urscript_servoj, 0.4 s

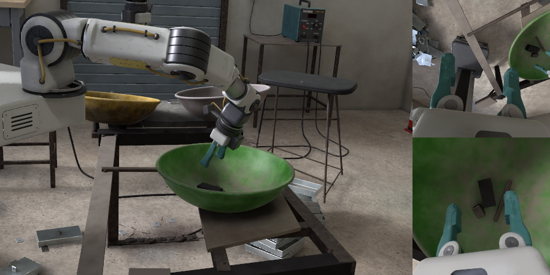R joints 72 88 62 83 122 -61 -94, 456 -340 123, 1 40 -92, 100 0 1, 63. L joints 13 55 66 73 131 -81 -131, 518 -22 374, 0 0 -100, 0 -100 0, 72. Torso joints 611. Camera -719 -1024 620, 81 49 -31, 53 -84 6
servoj([1.2617, 1.5445, 1.0861, 1.4512, 2.1297, -1.0655, -1.6372]) # right
rq_move(31) # right
servoj([0.2235, 0.9593, 1.1464, 1.2716, 2.2851, -1.4173, -2.2856]) # left
rq_move(0) # left
set_torso([0.611])

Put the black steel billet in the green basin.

servoj([1.4027, 1.3798, 1.1667, 1.7286, 2.1703, -1.0829, -1.5216]) # right
rq_move(0) # right
servoj([0.2228, 0.9601, 1.1458, 1.2712, 2.2843, -1.4163, -2.2855]) # left
